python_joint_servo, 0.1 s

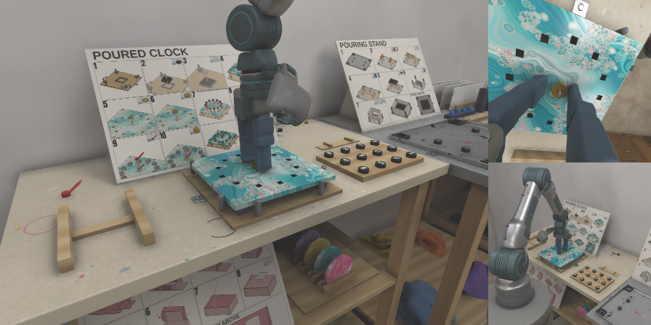R joints -3 45 99 4 42 -69, 571 40 40, -11 5 -99, -92 37 12, 39. Torso joints 212. Base. Camera 253 497 280, 57 -72 -39, -79 -62 -2
arm.servo_j([-0.050, 0.777, 1.736, 0.077, 0.733, -1.200])
arm.gripper.move(0.039)
torso.move(0.212)
base.move(0.000, 0.000, 0.000)

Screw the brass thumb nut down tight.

arm.servo_j([-0.064, 0.782, 1.727, -0.018, 0.753, -1.617])
